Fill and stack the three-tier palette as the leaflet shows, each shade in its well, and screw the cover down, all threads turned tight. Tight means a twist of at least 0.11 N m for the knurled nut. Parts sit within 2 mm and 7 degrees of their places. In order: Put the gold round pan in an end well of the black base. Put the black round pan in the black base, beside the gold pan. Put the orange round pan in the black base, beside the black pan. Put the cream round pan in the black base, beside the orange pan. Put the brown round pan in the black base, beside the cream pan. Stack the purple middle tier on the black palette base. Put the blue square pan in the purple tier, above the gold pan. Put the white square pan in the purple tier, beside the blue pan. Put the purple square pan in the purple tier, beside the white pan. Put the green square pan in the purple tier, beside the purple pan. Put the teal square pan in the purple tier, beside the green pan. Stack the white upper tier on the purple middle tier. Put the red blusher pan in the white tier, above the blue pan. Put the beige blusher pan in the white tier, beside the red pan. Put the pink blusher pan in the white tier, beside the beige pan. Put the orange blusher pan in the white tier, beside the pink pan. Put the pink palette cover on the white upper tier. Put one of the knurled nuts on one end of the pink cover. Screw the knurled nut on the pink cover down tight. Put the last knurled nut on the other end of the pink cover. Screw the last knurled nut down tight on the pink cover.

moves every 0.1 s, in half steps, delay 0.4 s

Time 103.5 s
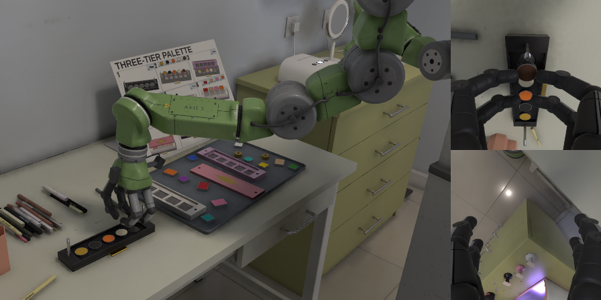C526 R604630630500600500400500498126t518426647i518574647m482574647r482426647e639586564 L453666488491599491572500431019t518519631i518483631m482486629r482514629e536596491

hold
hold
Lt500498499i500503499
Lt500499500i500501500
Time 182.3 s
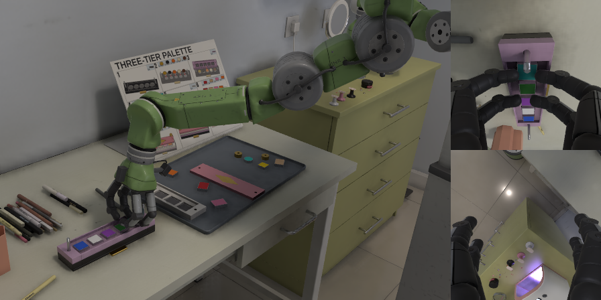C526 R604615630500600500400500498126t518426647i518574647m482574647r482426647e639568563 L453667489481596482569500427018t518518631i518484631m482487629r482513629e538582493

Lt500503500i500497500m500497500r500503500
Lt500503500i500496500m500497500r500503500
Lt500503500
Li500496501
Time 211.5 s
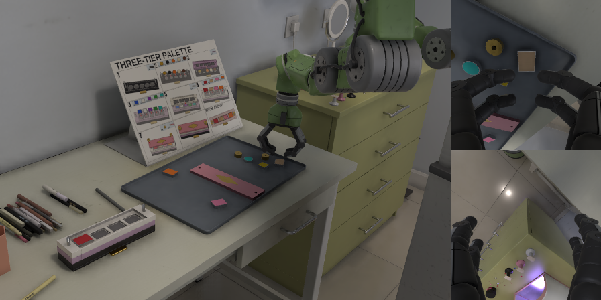C526 R604625630500600500400500498126t518426647i518574647m482574647r482426647e639578563 L546665578497599487597500476025t518521631i518479631m482480630r482520630e563581513

hold
L499500497
hold
L499498497
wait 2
L501514498500498500500t500502500i500498500m500497501r500503501
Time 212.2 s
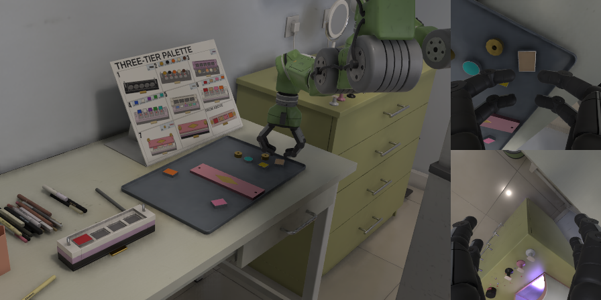C526 R604625630500600500400500498126t518426647i518574647m482574647r482426647e639578563 L546665578497599488597500476025t518521631i518479631m482480630r482520630e563582513

L501526498500496500500
L501530498500496500500m500498500r500502500
L501528498500496500500
L503522499
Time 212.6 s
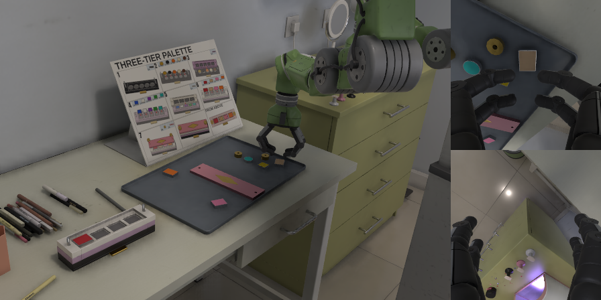C526 R604625630500600500400500498126t518426647i518574647m482574647r482426647e639578563 L546665578497599488597500476026t518521631i518479631m482480630r482520630e563582513

L502516496
L501508498
hold
hold
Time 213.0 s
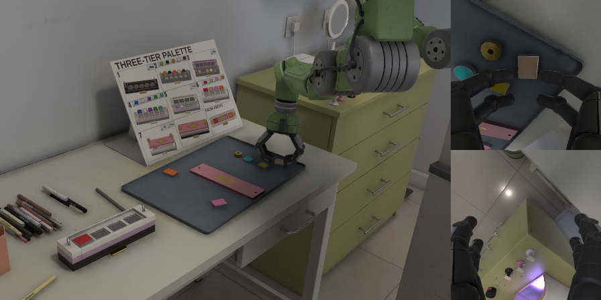C526 R604625630500600500400500498126t518426647i518574647m482574647r482426647e639578563 L546671578497599487598500479029t518523631i518478631m482478631r482523631e563583515

hold
Lt500494500i500506500m500505500r500495500
hold
Lt500495500m500505500r500495500
Lt500502500i500501499m500502500r500498500
Lt500500499i500504498m500502499r500498499
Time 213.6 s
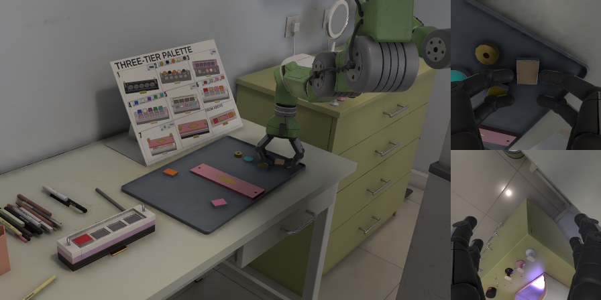C526 R604625630500600500400500498126t518426647i518574647m482574647r482426647e639578563 L546673578497599488598500479029t518523631i518478631m482478630r482522630e563584515

hold
L501488498t500498499i500504499m500502499r500498499
L501468498m500502499
L495444496t500497499r500498500
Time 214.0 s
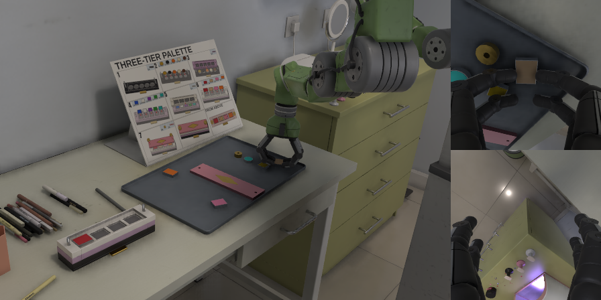C526 R604625630500600500400500498126t518426647i518574647m482574647r482426647e639578563 L546673578497599488598500479021t518519631i518482631m482483630r482517630e563584515

L486426491500502500500i500504499
L464430478500506500500m500501500
L432454461500510500500
L409476448498512499500
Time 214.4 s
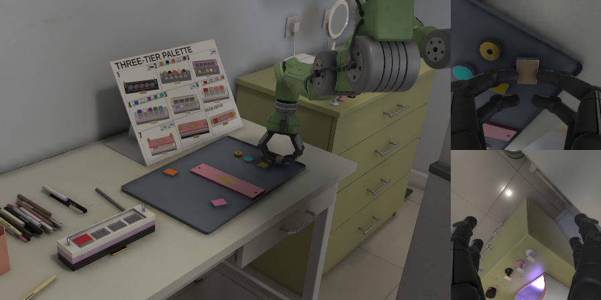C526 R604625630500600500400500498126t518426647i518574647m482574647r482426647e639578563 L546669578497599488598500479020t518519631i518483631m482485629r482516629e563583514

L400486444498512499500
L399492441500512500500
L403494439499512502500
L405492435499512502500
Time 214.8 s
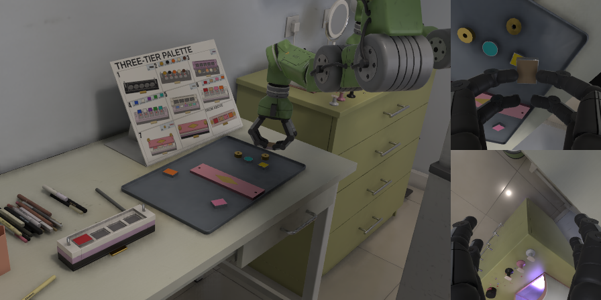C526 R604625630500600500400500498126t518426647i518574647m482574647r482426647e639578563 L533657571497599489596500473020t518519631i518483631m482486629r482514630e562579507

L409492430499512502500
L413494426499512502500
L417494423499512502500
L419492420499512502500
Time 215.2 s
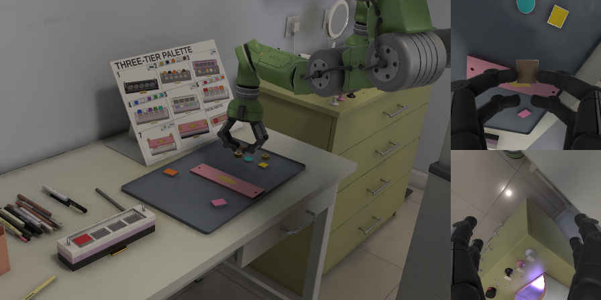C526 R604625630500600500400500498126t518426647i518574647m482574647r482426647e639578563 L513655559497599489594499465020t518519631i518483631m482486629r482514630e558580503

L420490416498512504500
L423492415498512504500
L424492413499512502500
L425492411499512502500
